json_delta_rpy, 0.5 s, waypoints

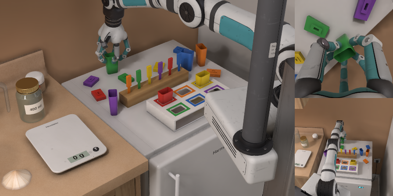R 769 342 69, 12 6 -99, 99 10 13, 31, tips 0 -22 146, 31 -10 146, 14 20 146, -14 19 146, -28 -9 146. Base. Camera -811 638 1001, 79 -22 -57, -27 -96 -1

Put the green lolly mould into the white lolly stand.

{"arm": {"position": {"x": -6.5, "y": -2.9, "z": 42.3}, "rotation": {"roll": 0.3, "pitch": -0.6, "yaw": -0.5}, "grip": 0.09, "thumb": {"thumb_x": 0.0, "thumb_y": 12.0, "thumb_z": -6.0}, "index": {"index_x": -15.0, "index_y": 4.0, "index_z": -6.0}, "middle": {"middle_x": -8.0, "middle_y": -11.0, "middle_z": -6.0}, "ring": {"ring_x": 7.8, "ring_y": -13.5, "ring_z": -7.3}, "little": {"little_x": 14.0, "little_y": 3.8, "little_z": -5.3}}, "base": {"forward": 0.6, "left": -0.2, "turn_left": 0.0}}
